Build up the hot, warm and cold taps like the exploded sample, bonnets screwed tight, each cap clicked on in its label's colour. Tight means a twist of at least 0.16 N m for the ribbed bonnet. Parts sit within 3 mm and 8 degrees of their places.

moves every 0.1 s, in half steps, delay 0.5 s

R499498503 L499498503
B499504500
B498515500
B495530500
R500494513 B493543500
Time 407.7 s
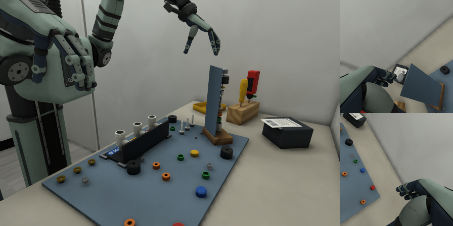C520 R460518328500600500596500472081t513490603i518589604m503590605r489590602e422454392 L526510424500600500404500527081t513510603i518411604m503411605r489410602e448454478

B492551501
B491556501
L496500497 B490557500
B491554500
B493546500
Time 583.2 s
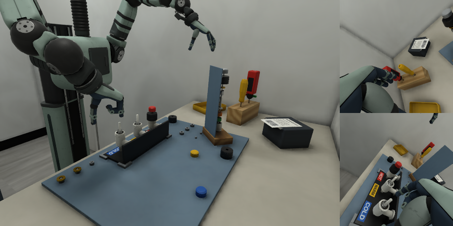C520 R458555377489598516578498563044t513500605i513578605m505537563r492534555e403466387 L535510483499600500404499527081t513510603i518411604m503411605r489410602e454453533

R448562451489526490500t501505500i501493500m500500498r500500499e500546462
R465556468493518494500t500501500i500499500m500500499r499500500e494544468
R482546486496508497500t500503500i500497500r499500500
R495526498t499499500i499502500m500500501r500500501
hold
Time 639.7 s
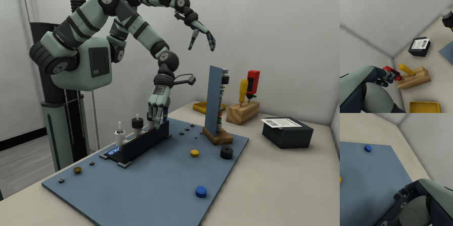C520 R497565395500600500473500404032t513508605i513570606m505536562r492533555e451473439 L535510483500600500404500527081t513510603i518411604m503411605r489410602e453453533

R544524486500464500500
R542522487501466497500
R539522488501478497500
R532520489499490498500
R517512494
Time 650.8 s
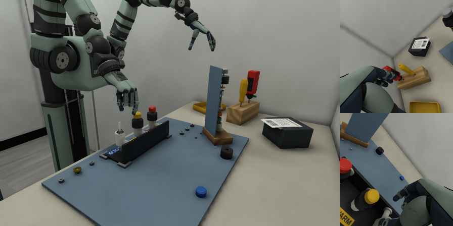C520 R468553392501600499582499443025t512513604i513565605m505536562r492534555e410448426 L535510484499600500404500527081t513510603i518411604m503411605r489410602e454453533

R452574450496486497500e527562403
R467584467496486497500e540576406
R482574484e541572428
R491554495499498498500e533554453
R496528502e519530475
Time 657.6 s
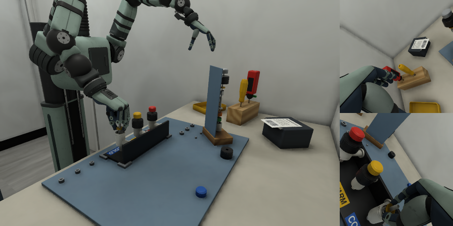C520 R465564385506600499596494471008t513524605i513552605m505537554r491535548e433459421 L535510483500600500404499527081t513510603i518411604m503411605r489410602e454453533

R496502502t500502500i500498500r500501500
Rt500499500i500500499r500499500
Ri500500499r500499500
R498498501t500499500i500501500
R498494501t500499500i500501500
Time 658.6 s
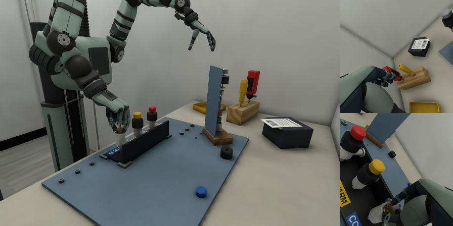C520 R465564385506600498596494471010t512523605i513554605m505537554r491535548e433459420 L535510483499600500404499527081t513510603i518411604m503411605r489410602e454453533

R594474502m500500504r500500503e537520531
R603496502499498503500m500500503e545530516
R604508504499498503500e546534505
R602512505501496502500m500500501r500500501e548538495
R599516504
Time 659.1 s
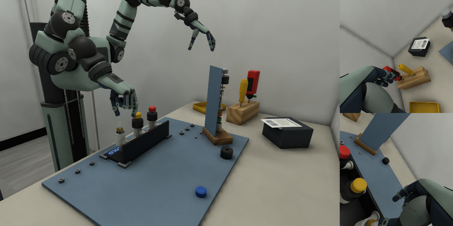C520 R472551385506600498596494472026t513512605i513566606m505537558r491534553e430455431 L535510483500600500404500527081t513510603i518411604m503411605r489410602e454453533

R600520501498498501500
R600524501498496501500
R598526502500496500500
R597530503501498502500
R594534502499498503500
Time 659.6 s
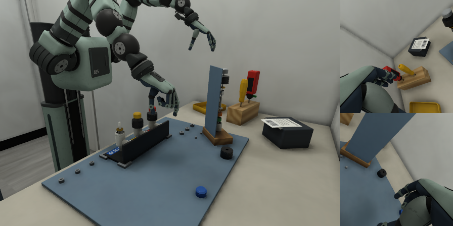C520 R501552386503600500597497475035t512506605i513572605m505537562r491534555e441463435 L535510483500600500404500527081t513510603i518411604m503411605r489410602e454453533

R591540501498496501500
R580552502
R565562502499498498500
R540558501
R516548501
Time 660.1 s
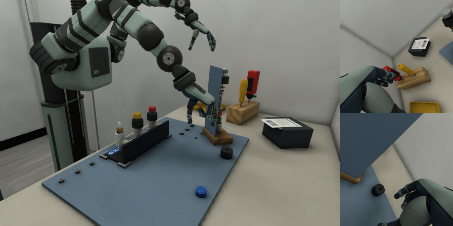C520 R528560387500600500597500477036t512506605i513572605m505537562r491534556e453477429 L535510483500600500404500527081t513510603i518411604m503411605r489410602e454453533

R504526503
hold
R496496502500500500500
hold
hold
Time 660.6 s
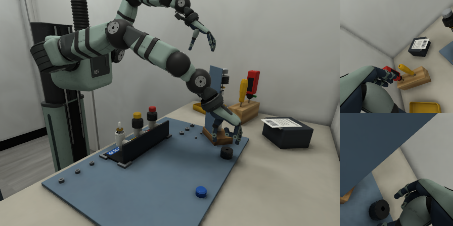C520 R546576387500600500598500479036t512506605i513572605m505537562r491534556e461499419 L535510483499600500404499527081t513510603i518411604m503411605r489410602e453453533

R502510499t500501500i500498500
R504522498t500504500i500495500
R502524499t500508500i500491500
R500516500t500510500i500495500
Rt500503500i500495500
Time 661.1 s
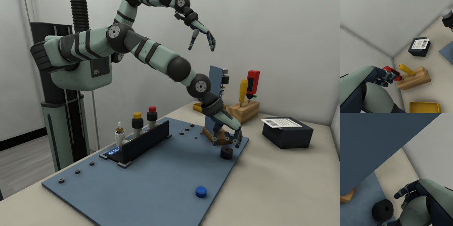C520 R546578388500600500598500479036t512506605i513572605m505537562r491534556e462502419 L535510483500600500404499527081t513510603i518411604m503411605r489410602e453453533

R497500504t500503500i500496500
Rt500499500i500499500
Rt500505499i500495499m500500499r500500499
Rt501510498i501491498m500500497r500500497
Rt501512498i501488498
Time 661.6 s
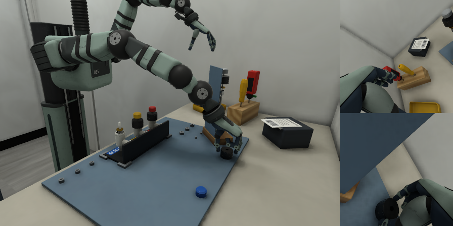C520 R547583387500600500598500479024t512514605i513565605m505537562r491534556e463506417 L535510483499600500404499527081t513510603i518411604m503411605r489410602e453453533

R496498502m500500497
R496494502t501509499i501491499m500500497r500500498
R494476501t500506499i500495499r500500498
R489458501500498500500t500505499i500496499m500500497r500500498
R474452501500490500500t500504499r500501498
R459460502500480500500m500500499
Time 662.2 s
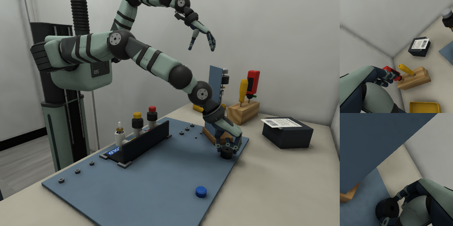C520 R547583387500600500598500479020t513516604i513561605m505537560r491534553e463506417 L535510483499600500404499527081t513510603i518411604m503411605r489410602e453453533

R459470502500472500500
R467480500500466500500
R470486501500462500500
R470486501500462500500
R470486501500462500500
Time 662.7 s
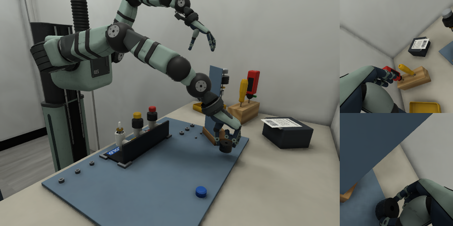C520 R545576387500600500598500483021t513516604i512562605m505537556r491534550e461499418 L535510483499600500404499527081t513510603i518411604m503411605r489410602e453453533

R470486501501462502500
R468488502501464502500
R468488502500464500500
R468488502500462500500
R470488501500462500500
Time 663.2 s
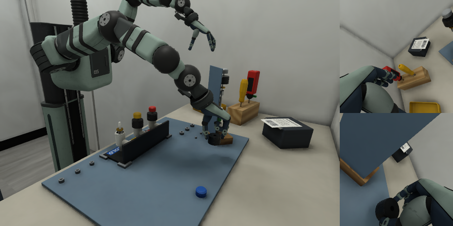C520 R536570387500600500599500514021t512516604i512561605m505537556r491535550e458494413 L535510483499600500404499527081t513510603i518411604m503411605r489410602e453453533

R468488502500462500500
R466488503501464502500
R466488503501464502500e480534458
R468490502500462500500e478532457
R469488504500462500500e479528466
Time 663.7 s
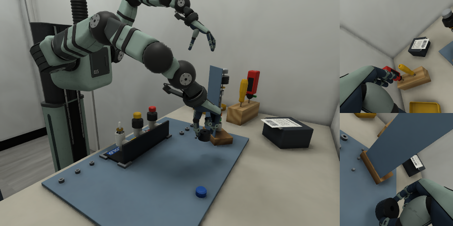C520 R527567387500600500586500551021t512516604i512561605m505537556r491535550e454497402 L535510483500600500404499527081t513510603i518411604m503411605r489410602e453453533

R469488504500466500500e484522475
R478492506500478500500e490514485
R489496505
hold
hold
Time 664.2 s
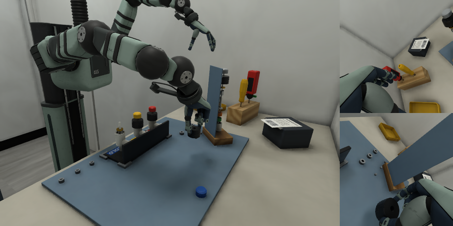C520 R520564386500600500565500576021t512516604i512561605m505537556r491535550e450503393 L535510483499600500404499527081t513510603i518411604m503411605r489410602e453453533

Rt499505500i501495500
hold
R496498506
R495498509
Ri501496499m500500501
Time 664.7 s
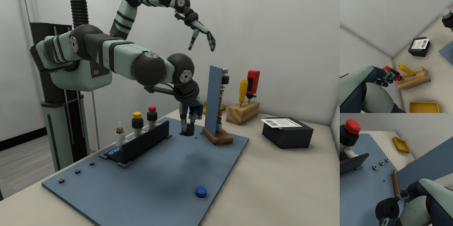C520 R516563386500600500552500585021t512516604i512561605m505537556r491535550e447505390 L535510483499600500404499527081t513510603i518411604m503411605r489410602e453453533

Rt501504499r500500501
hold
hold
Rt501505499e499496498
Ri500495499e495480498
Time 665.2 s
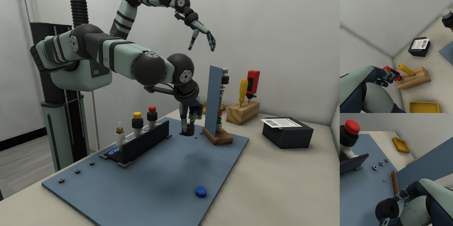C520 R516563387500600500552500585021t511516605i513561606m505537556r491535550e447504390 L535510483500600500404499527081t513510603i518411604m503411605r489410602e453453533

Re490470498
Re488472497
R497498504500500500500e487480495
R498498505e486482493
Re486484493
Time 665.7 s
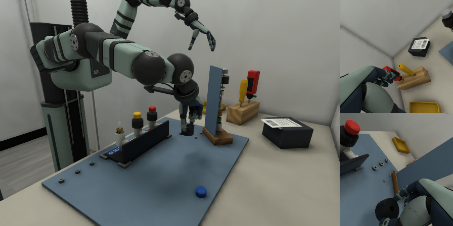C520 R516563387500600500552500585021t512515604i513561605m505537556r491535550e447503390 L535510483500600500404499527081t513510603i518411604m503411605r489410602e453453533

Re489490490
R497496504500500500500
Re489498490
hold
R497496504t501506500r500500499e490504489
